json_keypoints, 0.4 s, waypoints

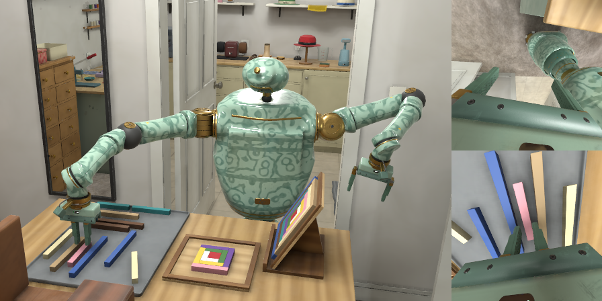R 569 -559 50, 1 0 -100, -12 -99 0, 23. L 259 361 111, -22 -15 -96, -21 -96 19, 110. Base. Camera 1842 -63 806, -94 -5 -33, -6 100 2
{"right": {"points": [568.0, -558.3, 169.7, 571.3, -537.1, 49.6, 566.0, -580.2, 49.7]}, "left": {"points": [285.9, 378.3, 226.8, 245.3, 298.5, 123.7, 272.9, 423.1, 98.5]}, "base": [0.0, 0.0, 0.000]}

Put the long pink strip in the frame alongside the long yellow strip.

{"right": {"points": [569.0, -560.1, 150.3, 571.8, -538.1, 30.4, 566.1, -581.2, 30.3]}, "left": {"points": [286.0, 378.7, 226.6, 245.3, 298.9, 123.6, 272.9, 423.4, 98.3]}, "base": [0.0, 0.1, 0.000]}
